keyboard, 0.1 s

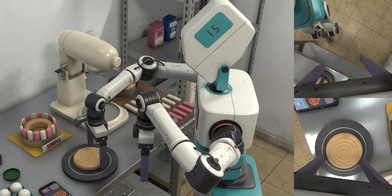R -166 1170 1393, 0 100 0, -45 0 89, 125. L 29 1003 1152, 0 100 0, -6 0 -100, 128. Camera 1204, 2 54 84, 100 -3 0

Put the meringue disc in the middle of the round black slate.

R> r10 z3
